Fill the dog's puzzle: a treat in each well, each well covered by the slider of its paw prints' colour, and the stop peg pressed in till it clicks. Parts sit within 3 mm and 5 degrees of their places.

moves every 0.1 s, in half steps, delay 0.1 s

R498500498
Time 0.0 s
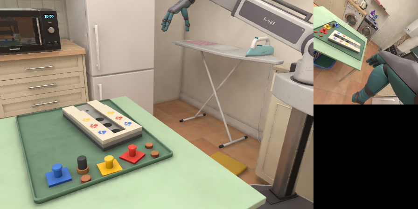C523 R527529554500600500405500468093t515490622i521603619m504605623r487605619l472601598e568489551

B504500500
B512500500
B518500500
B514500500
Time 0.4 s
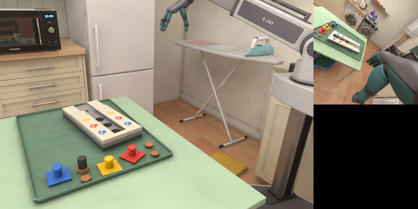C523 R524529553500600500405500468093t515490622i521603619m504605623r487605619l472601598e566489550

hold
hold
hold
hold
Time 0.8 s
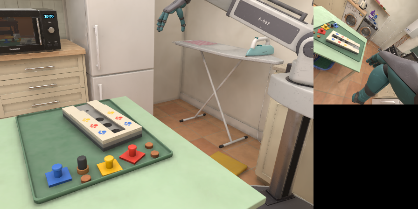C523 R521529553500600500405500468093t515490622i521603619m504605623r487605619l472602598e563489549

hold
hold
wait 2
Rr500499500
Ri501500500m501500500r500482503l500494503
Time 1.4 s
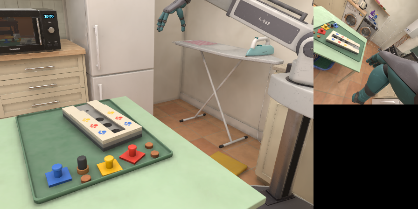C523 R521530553500600500405500468093t515490622i521603619m504605623r487605619l472602598e563489549

Ri502500500m502500500r501452496l501474507
Rr502437476l507445495
Ri502500500r503446462l509440475
Rr503470462l508457467
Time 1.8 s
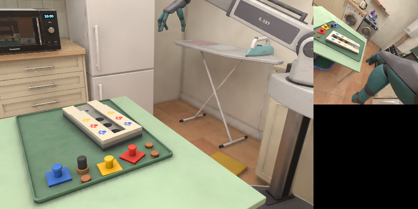C523 R521530553500600500405500468093t515490622i523603619m506605623r489551610l476563603e563489549

Rr501490481l504483476
Rr501498494l502495489
R497502497t500502500i500499500m500498500r500499495l502498495
R490508484500504500500t500505500i500496501m500495500
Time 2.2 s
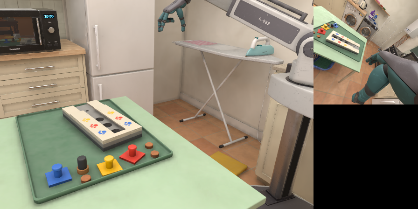C523 R521530553500600500405500468093t515490622i524603619m506605623r491533583l481533573e563489549

R483514467500508500500t500509500i500493502m500492500l501500498
R474526444500512500500t500510500i500491503m500490500
R464536428500514500500t500511500i500491503m500489500
R459540415500518500500t500511500i500491502m501488500
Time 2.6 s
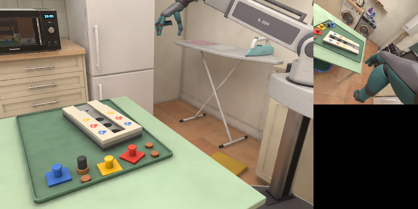C523 R517534544500600500403500474081t515500622i524595621m506596623r491532579l482532570e561492542

R458542409500520500500t500511500i500492501m501488500
R459544407500520500500t500509500i500491501m500488500
R461544406500520500500t500507500i500490500m500489500
R463546406500520500500t500505500i500489500m500495500
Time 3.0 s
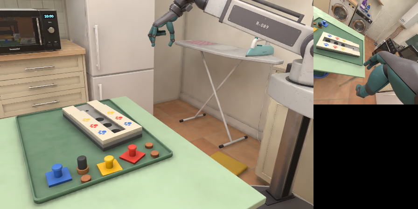C523 R508544524501600500401501489056t515512622i524585623m506581623r491532579l482532570e556500522

R465546405500520502500t500505500m500495500
R468546407500520502500t500506500i500498500m500498500
R469546406500520500500t500498500i500499500
R473546404500520500500t501511497i499491499m500491498r500499497l501500499
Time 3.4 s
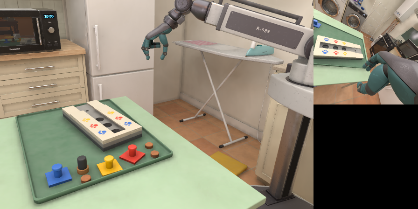C523 R501554504500600501400500505043t515518622i524576623m506576623r491532579l482532570e552509502

R477546403500520500500t500497500i500499500m500499500r500499499l500500501
R481546404498520500500t500501500m500501500
R485546403498520500500t499498501l500500501
R491546402500520500500
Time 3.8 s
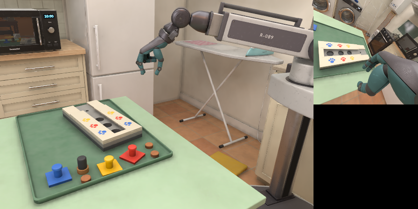C523 R496564482500600500402500520040t515519622i524574623m506574623r491531578l481532570e548517481

R495548401500520500500
R502546403500520500500
R506546403500520500500
R507546402498518500500
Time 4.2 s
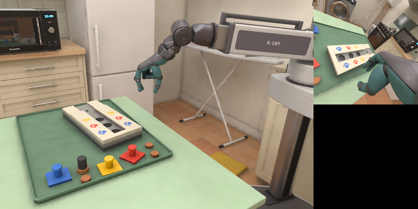C523 R496574461500600501406500535040t515520622i524575623m506575623r491531578l481532570e547526460

R508548404498518498500
R509556408500520498500
R507564417500520500500
R505574438498520500500
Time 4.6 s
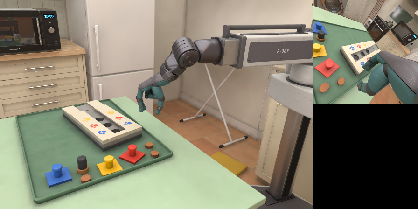C523 R498584442500600501412500547040t515520622i524575623m506575623r491531578l481532570e547535440

R504578460498516498500
R502564479500512498500
R499542494
R498522500500502500500
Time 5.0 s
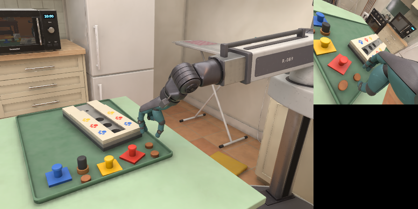C523 R499601432500600501419500558040t515520622i524575623m506575623r491531578l481532570e546547428

hold
hold
hold
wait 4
R497500503
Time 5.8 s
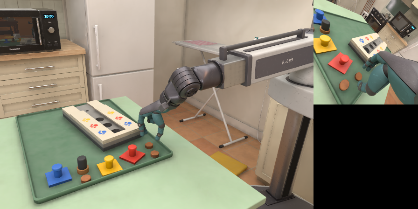C523 R499602432500600501419500558040t515520622i524575623m506575623r491531578l481532570e546550428

hold
R498500500
hold
R497508503
R493522508498500500500
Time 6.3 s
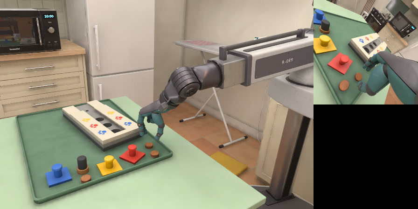C523 R499602432500600501419500558040t515520622i524575623m506575623r491531578l481532570e546550428

R493536508
R497544505
R498542502
R498530500
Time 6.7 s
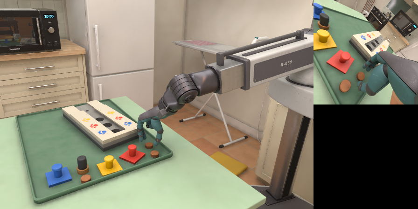C523 R498608433500600500419500558040t515520622i524575623m506575623r491531578l481532570e545555429

R498516500
R498512500
hold
hold
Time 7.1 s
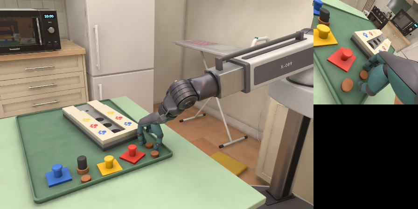C523 R498612433500600500419500558040t515519622i524575623m506575622r491531578l481532570e544558429

R498506500t500504501i500495500m500498501
R498500500t500508501i500492500m500494501
Rt500511500i500489500m500491500
Rt500514499i500489499m500488499
R498502500t501514499i500493500m500489500
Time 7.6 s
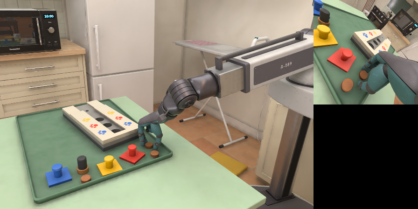C523 R498612433500600499419500558029t514523623i524566623m506568623r491531578l481532570e544558429

Rt501507499i500495499m500495500
Rt501505498i499499500m500500499
Rt501510496i499497499m500498498r500500497l501500499
Rt502515495i499496499m500496497r501499496l502499496
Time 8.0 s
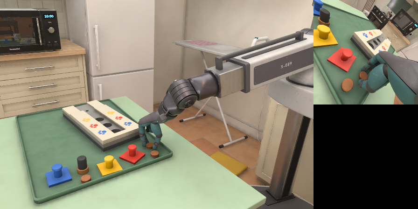C523 R498612433500600499419500558023t514526623i524563623m506564623r491531578l481532570e545557429

Ri499494499m500495498
R498498500500502500500i499493499m500494498r500499496l502500496
R495482503t501512497r500499496l502500496
R489462504500504500500r500499496
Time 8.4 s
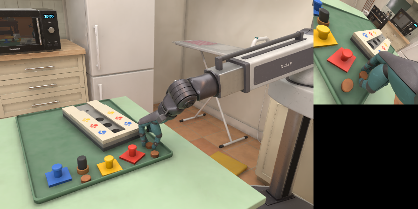C523 R497612433500600500419500559021t515528622i524563623m507564623r492530574l483531565e544557429

R472442512500508500500m499494498r500499496l501499496
R453432520500512500500r500499496l500499496
R427448532500518500500
R409472542500520500500t501513496r500499496l500500497
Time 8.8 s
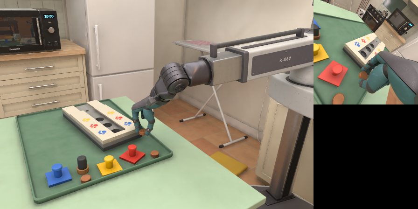C523 R490599436500600499424500565020t515528622i524562623m506564623r492529570l484530560e539548430

R403492544500518500500r500499496
R412502539500516500500
R435508529500514500500r500500496l500501499
R459510519502510502500
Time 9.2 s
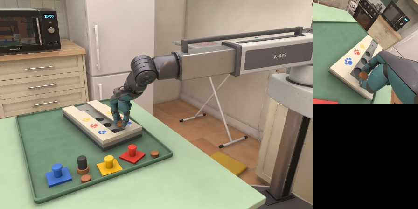C523 R470597445501600499433501575020t514528622i524562623m506564623r492528567l483530558e517545434

R482506510
R495502503
hold
hold
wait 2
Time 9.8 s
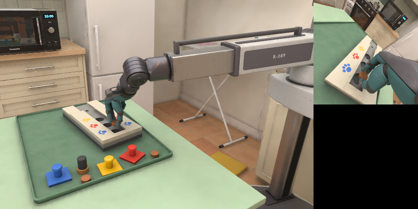C523 R467598447500600500436500577020t514528622i524562623m506564623r492528565l483531557e511547435

R500500500
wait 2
R500514498
R499528496
R500530498
R500522500
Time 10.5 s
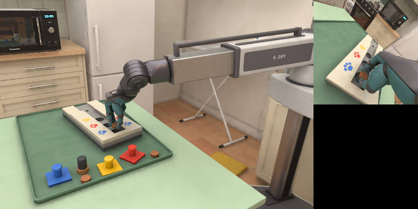C523 R467601447500600500436500577020t514528622i524562623m506564623r492528565l483531557e511549434

R500512500
hold
hold
hold
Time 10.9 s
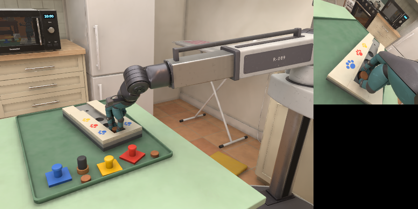C523 R467604446500600500436500577020t514528622i524562623m506564623r492528565l483531557e511552434

Rt500506499i499497500m500497499
Rt501500500i500501500m501500500r500500499
Rt500499500m500501500r499500500
Ri500501500m500501500r499500500
Rt500499500i500501500m499501500r501500500
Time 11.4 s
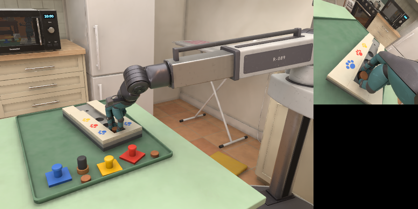C523 R467604446500600500436500577023t514527622i524564623m506566623r492528565l483531557e511552434

Rt500498500i500501500m500501500r501500500
Rt500495500i500503500m500503500
Rt500494500i500503500m500503500
hold
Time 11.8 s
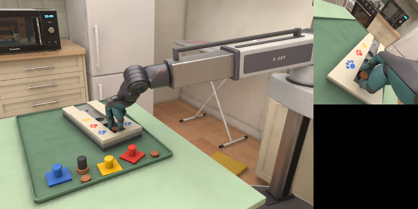C523 R467604446500600500436500577025t515527622i524566623m506568623r493528565l483531557e511552434

Rt500493500m500500499
R500500500i500500499m500499500
R498498500t500491501i500503500m500501500r499500503l500500502
Rt500491501i500504499m500502500l500500508
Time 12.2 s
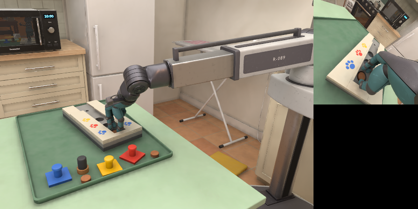C523 R467604447500600500436500577028t515525621i524567623m506569623r493528565l483531557e511552434

Rr499502509l499500506
Rl499501509
Rt501492501r500501505l499501505
Rr500502504l500501506
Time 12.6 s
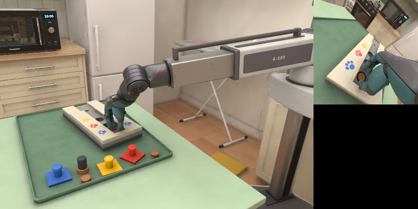C523 R467604447500600500436500577032t515523621i524571623m506571623r492530574l482531565e511552434

Rt501492502r500501503l500501504
Rl500501502
R500498498t501488501i500503500m501504500l500500502
R502486498500498500500t501487501i500504500
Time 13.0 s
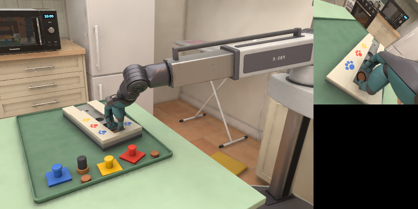C523 R467604447500600500436500576033t515523622i524571623m506571622r492531578l482532569e511551435

R505474495500492500500t501486501
R514476489500480500500m500502500
R521486483500470500500t499492500
R525494482498466500500t499506499
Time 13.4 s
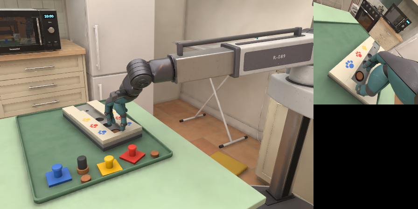C523 R469599445500600500428500569050t516510623i524575623m507575623r492531578l482532570e514548435

R525498482498464500500t499510499
R525500482500464500500
R526500480500464500500
R526500480498464500500
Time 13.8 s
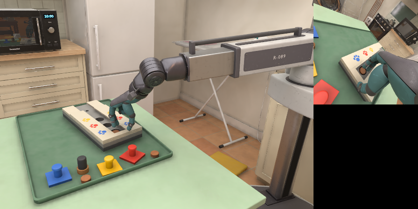C523 R475599441500600500412500547041t515519622i524575623m506575623r492531578l482532570e523547437

R527500482498462500500
R525500482500464500500
R524498480500464500500
R524500480498464498500
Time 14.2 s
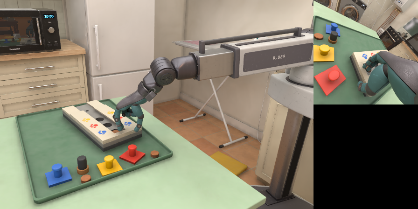C523 R481599436500600500402500521041t515519622i524575623m506575623r492531578l482532570e531547440

R525500482498464498500
R527500482500464500500
R527500482500464500500
R525500482498464498500
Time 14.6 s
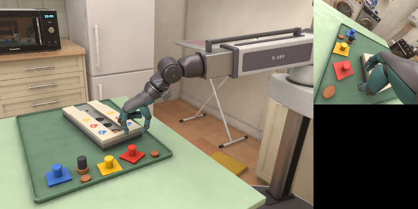C523 R487599432500600501400500493041t515519622i524575623m506575623r492531578l482532570e537547443

R524500480498464498500
R524500480500464500500
R524500480500464500500
R525502482498464500500
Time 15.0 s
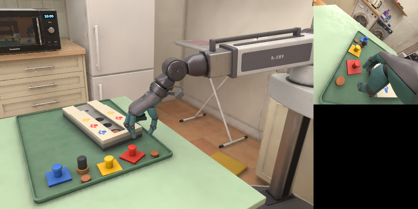C523 R492599428500600501406500466041t515519622i524575623m506575623r492531578l482532570e541547446

R525502482498464498500
R523504483500464498500
R521506485500464500500
R519508486500464500500
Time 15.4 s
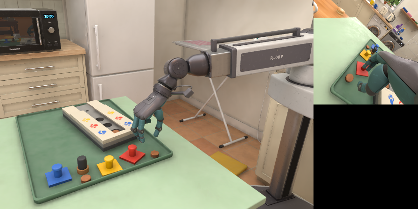C523 R498599423500600500419500441041t515519622i524575623m506575623r492531578l482532570e542547448

R517508486500464498500
R514510489500470498500
R511510494500476500500
hold
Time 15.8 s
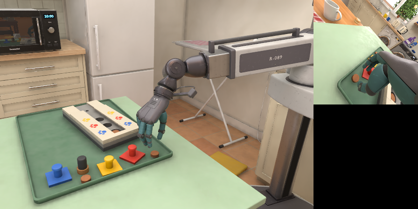C523 R502601421500600501436501423041t515519622i524575623m506575623r492531578l482532570e541548449

R500500498500496498500
R498500500
hold
hold
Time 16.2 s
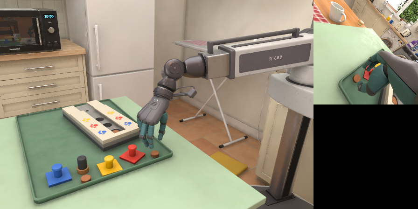C523 R502602420500600501439501421041t515519622i524575623m506575623r492531578l482532570e540549449

hold
R500514502498500500500
R503530503
R501542504
R500546502
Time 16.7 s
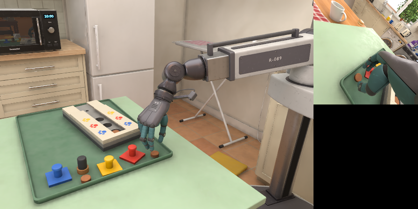C523 R503605421500600500439500421041t515519622i524575623m506575623r492531578l482532570e540552450

R498536500
R500524500
hold
R498504500
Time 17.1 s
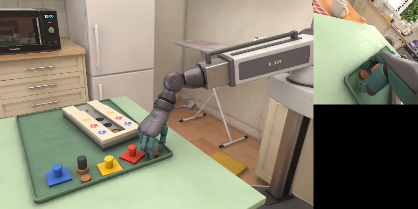C523 R503613421500600500439500421041t515519622i524575623m506575623r492531578l482532570e540558450

R498504500t501501500i499500500m500499500
Rt501506499i499497500m500496499r500500497l501500498
Rt501511498i499495500m500494499r500499496l502499496
R498502500r500499496
Rt501511498i500495500m500495499r500499496l502500496
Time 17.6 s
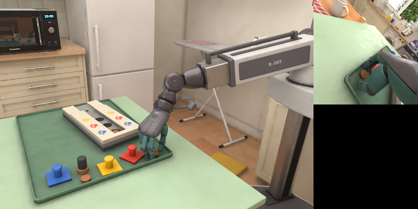C523 R503613421500600500439500421036t515521621i523573623m506572622r492531576l482532569e540558450

R498500500t500507499i500495500m500495500r500499496l502500496
Rt500505499m500495499r500499496l501499496
Rt500505499i500496499m500495499r500499496l501499496
Rt501507499i500495499m499494499r500499496l500499496
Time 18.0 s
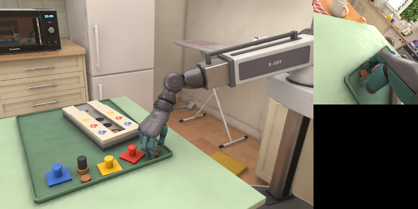C523 R503613421500600500439500421023t516530620i523569623m507569622r492530572l484531563e540558450

Rr500499496
Rr500499496l500500498
Rt501508498r500499496l501501498
Ri499495500r500500496
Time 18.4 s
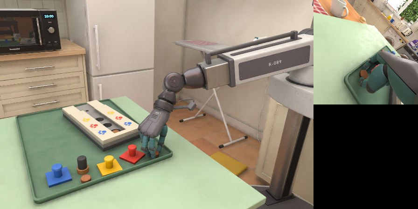C523 R503613421500600500439500421021t516531621i524568622m506567622r492528567l483530559e540558450

Rt501509498l500501499
hold
Rt501510497i499494499m500494499r499501498
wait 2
R496486501500506500500
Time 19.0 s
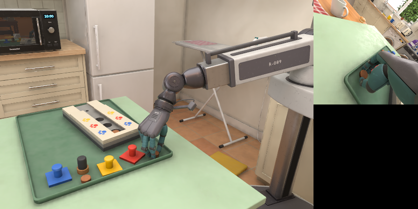C523 R503613421500600500439500421021t516531621i523567623m506567623r492529565l483531557e540558450

R495470503500512500500
R490458508500522500500
R484452512500530500500
R481454514500534500500
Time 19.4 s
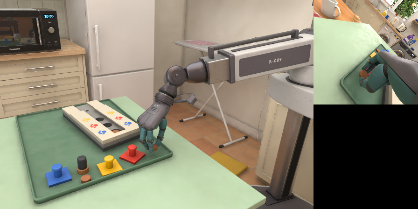C523 R501605422500600500429500429021t516531621i523567623m506567623r492529565l483531557e542553450

R477464517500536500500
R472474522500536500500
R471482525500536500500
R467490526502536500500
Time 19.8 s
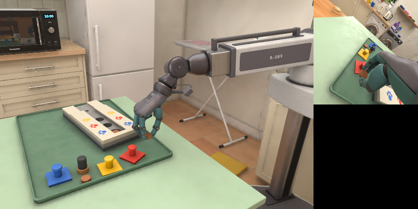C523 R496598426500600499413500451021t516531621i523567623m506567623r492529565l483531557e543546449

R463496528502536500500
R462500531500536502500
R464500530500536502500
R463502528502536500500
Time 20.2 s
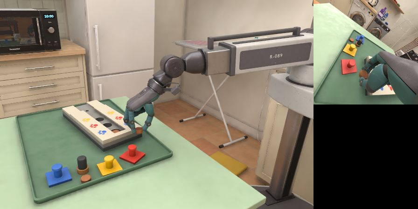C523 R489597432500600499404500473021t516531621i523567623m506567623r492529565l483531557e539545449

R463502528502536500500
R463502528502536500500
R464502530502536500500
R464502530500536500500
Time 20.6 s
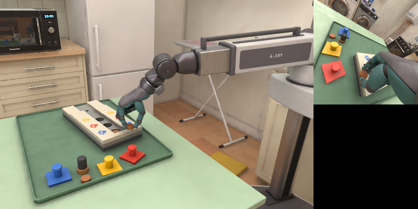C523 R481597439500600500400500504021t516531621i523567623m506567623r492529565l483531557e533545447

R464500530500536500500t500510497m501493498r500500498l501500500
R461500529502536500500
R461502529502536500500
R463502528502536500500
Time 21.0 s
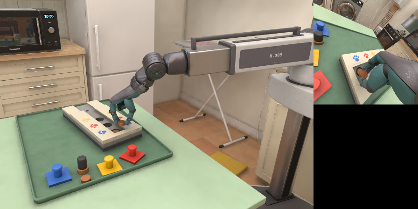C523 R473597446500600499405500531021t516531621i523567623m507566623r492529564l483531556e525545446

R464500530500536500500t500509497i500495499m500495498
R464500530500536502500t500510497m500494498
R463500528502536502500t500507498i499496499m500495498
R465502528502536500500i499496499
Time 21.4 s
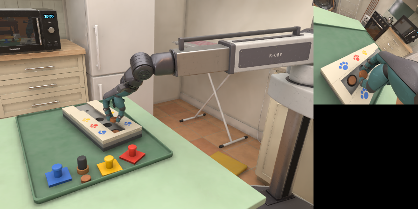C523 R465597452499600499417500556021t515531621i524567623m507567623r492529564l483531556e515546445

R467504526500534500500l501500501
R474508520500530500500i499497500
R483508514502522500500
R490506508502512500500
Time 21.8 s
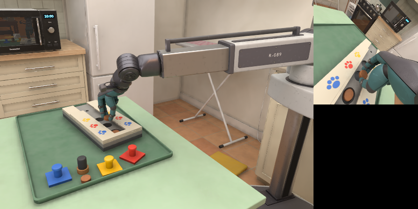C523 R458598457499600500434500575021t515530621i523567623m507567623r492529564l483531556e505547444

R497502503
hold
hold
R498514500
R498528500
